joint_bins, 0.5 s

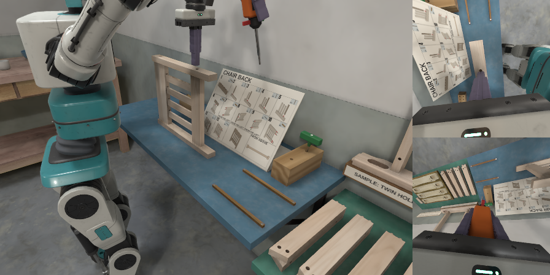R joints 146 52 -103 91 -76 107 -138, 463 -337 519, 41 -13 -90, 13 99 -8, 42. L joints 118 4 -92 77 -62 97 0, 418 -36 351, -1 1 -100, -96 -26 1, 0. Torso joints 397. Base. Camera 101 -909 563, 33 81 -49, 93 -38 1

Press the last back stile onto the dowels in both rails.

128 128 128 128 128 128 128 63 124 124 126 126 125 124 129 0 128 128 128 128
